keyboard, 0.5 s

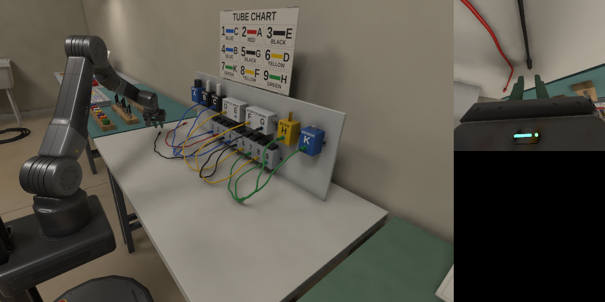R -373 507 1312, 0 82 57, -100 0 0, 22. Base. Camera 1422, 1 45 89, 100 -1 0

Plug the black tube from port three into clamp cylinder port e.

> a2 f23 s1 i2
